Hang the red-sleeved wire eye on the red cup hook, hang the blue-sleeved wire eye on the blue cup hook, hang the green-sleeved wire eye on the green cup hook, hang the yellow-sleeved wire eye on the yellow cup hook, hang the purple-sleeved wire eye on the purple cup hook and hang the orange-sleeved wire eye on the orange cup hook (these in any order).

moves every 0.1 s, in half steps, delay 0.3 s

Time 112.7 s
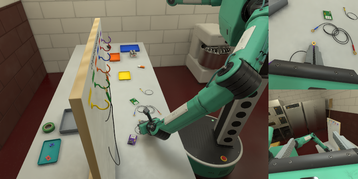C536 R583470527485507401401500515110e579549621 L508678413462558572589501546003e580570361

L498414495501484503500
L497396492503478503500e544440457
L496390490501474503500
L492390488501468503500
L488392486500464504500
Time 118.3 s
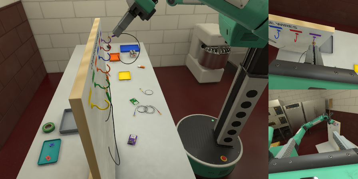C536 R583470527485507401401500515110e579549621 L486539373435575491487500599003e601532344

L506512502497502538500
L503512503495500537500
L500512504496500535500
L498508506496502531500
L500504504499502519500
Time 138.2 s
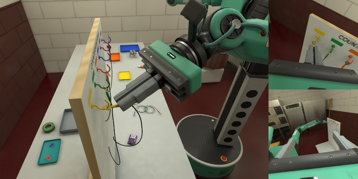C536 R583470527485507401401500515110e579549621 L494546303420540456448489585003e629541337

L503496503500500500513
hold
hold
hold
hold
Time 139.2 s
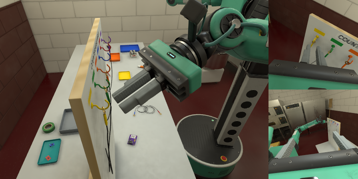C536 R583470527485507401401500515110e579549621 L494546303420540456448489585016e629541337

hold
hold
hold
L506496502
L515500506
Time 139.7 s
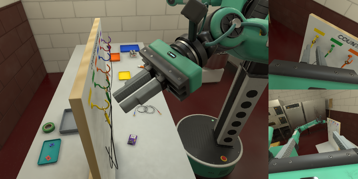C536 R583470527485507401401500515110e579549621 L495546303420540456448489585016e629541337

L530506510503498499500
L552522520504494500500e539518501
L568540528505492498500
L571562534505490498500
L565578538508488497500
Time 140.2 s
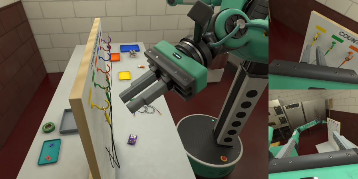C536 R582470527485507401401500515110e579549621 L499547304421541455447489584016e632541337

L559590542509486495500e543516505
L550590542509486495500
L543592542509486495500
L541596543507486494500e510506502
L537596546507484494500
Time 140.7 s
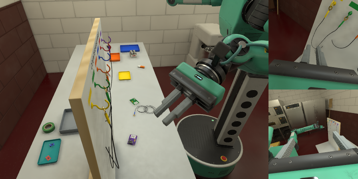C536 R583470527485507401401500515110e579549621 L516567313427546449437485576016e647546338

L533594551509482493500
L529594555510482491500
L526594558511480489500e450494495
L519590564510476487500e427492493
L515586569510474487500e403476494
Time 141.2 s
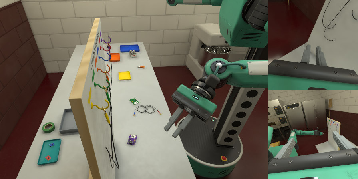C536 R583470527485507401401500515110e579549621 L526593325438554442425484565016e649547338

L512580576512472486500e383470501
L509578584513468484500
L503568588513468484500
L498560592512468486500
L497556596512466486500
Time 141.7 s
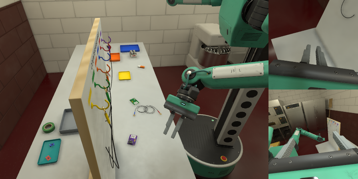C536 R583470527485507401401500515110e579549621 L530618344460565436411488544016e628542337

L496550598512466488500
L495546600509468489500
L495544602508470492500
L497544601505472493500
L499542601502474494500
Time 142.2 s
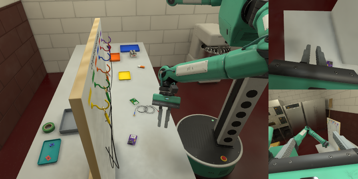C536 R582470527485507401401500515110e579549621 L529634369489575435401497513016e593542348

L499542601500476496500
L500542600497478497500
L502542600494478498500e423536591
L504542601492480499500e426536601
L504540599490482498500e439544600
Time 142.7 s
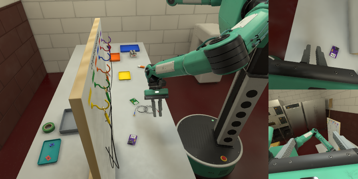C536 R583470527485507401401500515110e579549621 L528646396509576436401502488016e568551366

L507542598490484498500
L506542600490484498500
L507542598488484497500
L507538592488484497500
L506534580490488498500
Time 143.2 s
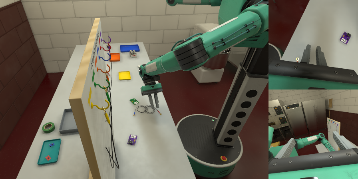C536 R582470527485507401401500515110e579549621 L529658424522570432404502471016e552563392

L505524561492492499500e492532577
L504514536496494500500
L503506514
L501502503500500500500
hold
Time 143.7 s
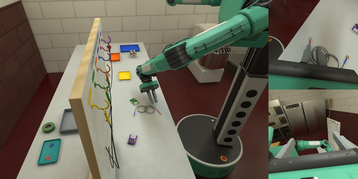C536 R583470527485507401401500515110e579549621 L530667445532562428408500460016e547577417

hold
hold
L503498499
L502500496
L502500494
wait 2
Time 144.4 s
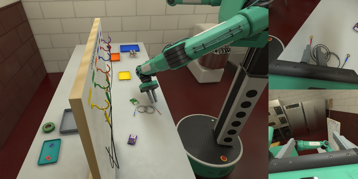C536 R583470527485507401401500515110e579549621 L530668446532562429409500459016e547578420

hold
L508504490500498500500
L517512481
L526522470498496499500
L530528465
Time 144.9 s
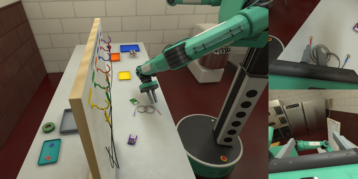C536 R583470527485507401401500515110e579549621 L530668445532562429409500459016e547578420

L525528467500498500500
L518524477
L509516489
L505510493
hold
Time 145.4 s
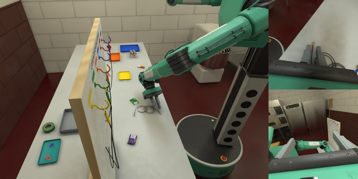C536 R583470527485507401401500515110e579549621 L536675437534561429410500457016e550581414

hold
L500498500500500500484
hold
L503498499
hold
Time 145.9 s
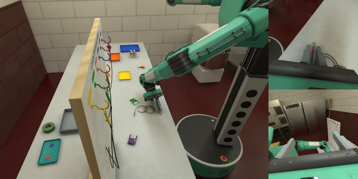C536 R583470527485507401401500515110e579549621 L537677436534561429410500457016e551582414

hold
hold
L502486501502502501500
L500470500504506502500
L499444497506512502500e487454475
L497420497509518504500e486438460
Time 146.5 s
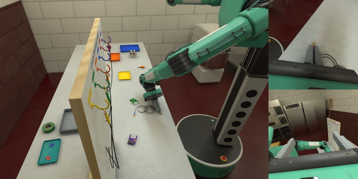C536 R583470527485507401401500515110e579549621 L537677436534561429410500457003e551582414

L496406494512526503500e493432449
L494400493514530502500e498430447
L492400492514532502500e502428449
L490404494514534502500e507434451
L490408492513534499500e510434454
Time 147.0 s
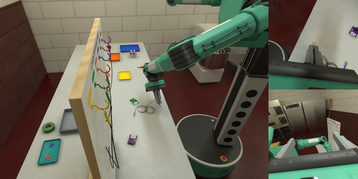C536 R583470527485507401401500515110e579549621 L535658436520569430404501474003e549569404

L489410491512532498500
L488410488512534498500
L486404488512536498500
L484400482509534499500
L481398479504532500500e533436453
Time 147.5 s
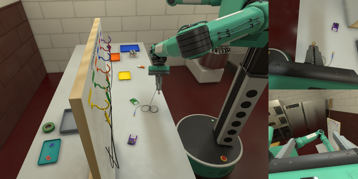C536 R583470527485507401401500515110e579549621 L532633434499578437400502505003e551550389

L480398476503532499500e535440458
L478398474500532500500e540446456
L477400467499528502500e544454457
L475400461498528504500
L475404455497526503500
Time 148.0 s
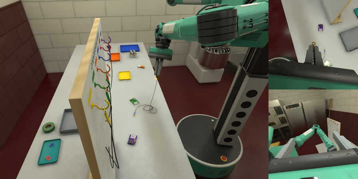C536 R583470527485507401401500515110e579549621 L527606429481582446407503537003e560533375

L476408449496526505500
L476410442496526505500
L479414437496524505500
L478418432496524505500
L478422428497524503500
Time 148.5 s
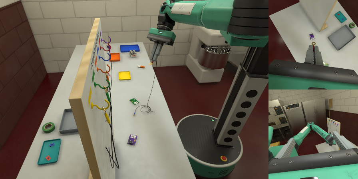C536 R583470527485507401401500515110e579549621 L519580417466581452419501559003e574524361

L481428425497524503500
L483430421497524503500
L482432417497526503500
L480436418497524501500
L478440417496524500500
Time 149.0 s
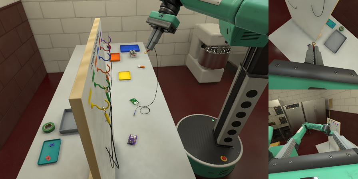C536 R583470527485507401401500515110e579549621 L513560397453579459435501576003e594525348

L476442416496526500500
L469446418497526501500
L461450421497526501500
L451458430497524501500
L447468445497522501500
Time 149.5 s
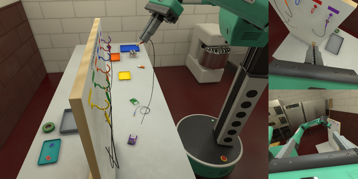C536 R583470527485507401401500515110e579549621 L506544374445578470455502589003e608530342

L454480470497516501500
L468490489497510501500e479484509
L485496500e491486505
hold
hold
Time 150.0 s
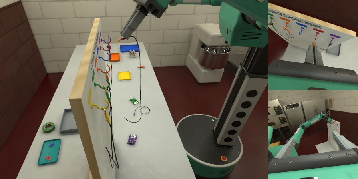C536 R582470527485507401401500515110e579549621 L493536359440578481473503596003e607529342

hold
hold
hold
L502496505
L503496508
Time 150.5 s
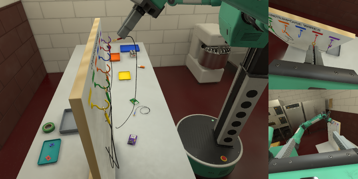C536 R583470527485507401401500515110e579549621 L491536359440577481474504596003e606528343

hold
hold
hold
hold
hold
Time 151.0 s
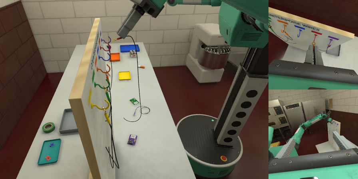C536 R583470527485507401401500515110e579549621 L491536360440577481474504596003e606528343

hold
hold
hold
hold
hold
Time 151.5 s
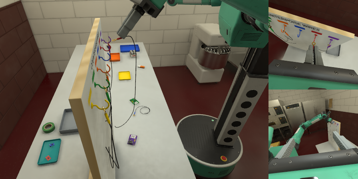C536 R583470527485507401401500515110e579549621 L491536360440577481474504596003e606528343

hold
hold
hold
hold
hold
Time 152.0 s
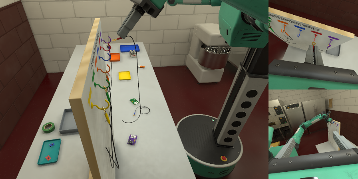C536 R583470527485507401401500515110e579549621 L491536360440577481474504596003e606528343

hold
hold
hold
hold
hold
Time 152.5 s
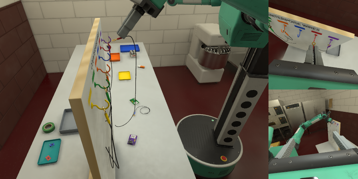C536 R583470527485507401401500515110e579549621 L491536360440577481474504596003e606528343

hold
hold
hold
hold
hold
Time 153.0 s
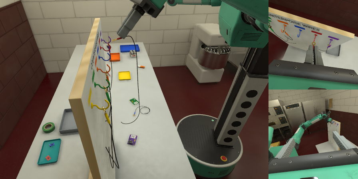C536 R583470527485507401401500515110e579549621 L491536360440577481474504596003e606528343

hold
hold
hold
hold
hold
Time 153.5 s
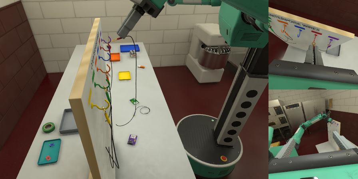C536 R583470527485507401401500515110e579549621 L491536360440577481474504596003e606528343

hold
hold
L496498500
L489498500
L485500500
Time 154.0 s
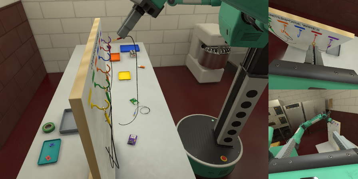C536 R583470527485507401401500515110e579549621 L491536360440577481474504596003e606528343

L487500499500500500500
L491502501
L497502501
L502504501
L504504502
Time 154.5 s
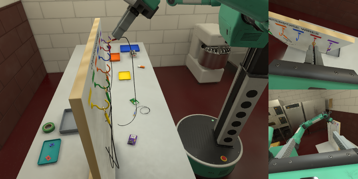C536 R582470527485507401401500515110e579549621 L488537359440578481474504596003e604527344

L505504504
L507504503
L509506504500500506500
L509508504499500513500
L510510502497500523500
